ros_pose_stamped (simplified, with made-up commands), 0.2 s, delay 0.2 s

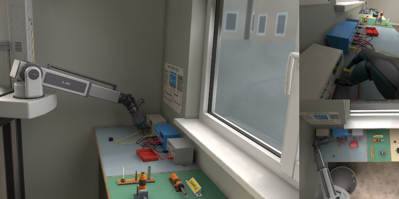R 649 412 37, 48 28 -83, 30 -94 -14, 0, tips 15 38 122, 17 59 122, 7 32 70, -8 29 64, -17 31 57. Base. Camera 857 -1565 678, -10 97 -22, 99 11 4
pose: {position: {x: 0.6489, y: 0.4118, z: 0.0368}, orientation: {x: -0.950, y: -0.125, z: -0.265, w: 0.111}}
gripper: {position: 0.0000}
thumb: {thumb_x: 0.0152, thumb_y: 0.0380, thumb_z: 0.1218}
index: {index_x: 0.0168, index_y: 0.0593, index_z: 0.1216}
middle: {middle_x: 0.0069, middle_y: 0.0324, middle_z: 0.0699}
ring: {ring_x: -0.0080, ring_y: 0.0291, ring_z: 0.0642}
little: {little_x: -0.0171, little_y: 0.0309, little_z: 0.0567}
base: {forward: 0.0000, left: 0.0000, turn_left: 0.000}

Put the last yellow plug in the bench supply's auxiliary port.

pose: {position: {x: 0.6520, y: 0.4172, z: 0.0363}, orientation: {x: -0.954, y: -0.095, z: -0.266, w: 0.105}}
thumb: {thumb_x: 0.0271, thumb_y: 0.0851, thumb_z: 0.0860}
index: {index_x: 0.0284, index_y: 0.0099, index_z: 0.0860}
middle: {middle_x: 0.0069, middle_y: 0.0324, middle_z: 0.0714}
ring: {ring_x: -0.0078, ring_y: 0.0294, ring_z: 0.0631}
little: {little_x: -0.0161, little_y: 0.0310, little_z: 0.0582}
